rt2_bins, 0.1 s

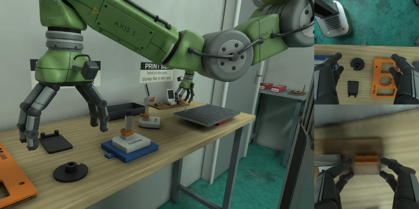R 509 -558 29, 15 -6 -99, -39 -92 0, 66, tips 19 -41 147, 18 41 146, -18 40 146, -18 -41 147. L 373 438 161, 0 0 -100, 25 97 0, 118, tips 19 67 147, 18 -67 147, -18 -67 147, -18 67 146. Base. Camera 53 697 318, 44 -86 -24, -88 -47 7

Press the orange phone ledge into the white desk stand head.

0 128 128 128 128 128 128 136 128 133 128 128 123 128 128 123 128 128 133 128 128 128 128 128 128 128 15 128 128 128 128 128 128 128 128 128 128 128 128 128 128 128
